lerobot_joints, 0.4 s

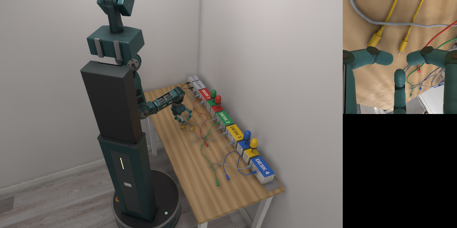R joints 39 -1 100 11 -104 61, 306 -234 62, -4 -48 -88, -13 -87 48, 24, tips 0 -20 136, 18 10 136, -18 10 136. Torso joints 759. Base. Camera -925 -587 1287, 70 26 -67, 32 -95 -4
{"j1.pos": 39.2, "j2.pos": -1.1, "j3.pos": 100.4, "j4.pos": 10.6, "j5.pos": -103.7, "j6.pos": 60.7, "grip.pos": 16, "thumb_x.pos": 0.0, "thumb_y.pos": -20.4, "thumb_z.pos": 136.3, "index_x.pos": 17.6, "index_y.pos": 10.1, "index_z.pos": 136.2, "middle_x.pos": -17.5, "middle_y.pos": 10.1, "middle_z.pos": 136.0, "t1.pos": 758.6, "forward.pos": 0.0, "left.pos": 0.0, "turn_left.pos": 0.0}

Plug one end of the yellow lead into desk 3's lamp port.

{"j1.pos": 38.9, "j2.pos": 0.2, "j3.pos": 98.4, "j4.pos": 1.6, "j5.pos": -110.4, "j6.pos": 32.0, "grip.pos": 16, "thumb_x.pos": 0.0, "thumb_y.pos": -20.4, "thumb_z.pos": 135.8, "index_x.pos": 17.6, "index_y.pos": 10.4, "index_z.pos": 136.0, "middle_x.pos": -17.7, "middle_y.pos": 10.5, "middle_z.pos": 136.2, "t1.pos": 758.6, "forward.pos": 0.0, "left.pos": 0.0, "turn_left.pos": 0.0}
